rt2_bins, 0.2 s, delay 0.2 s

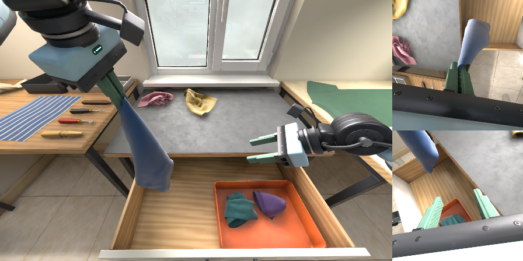R 491 -175 294, 30 70 -65, 92 -39 0, 60. L 496 165 469, 31 1 -95, -91 29 -29, 3. Base. Head 0 43. Camera 241 0 611, 73 0 -68, 0 -100 0

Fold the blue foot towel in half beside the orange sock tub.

0 128 128 128 128 128 128 115 128 128 128 128 128 128 254 128 128 128 128 128
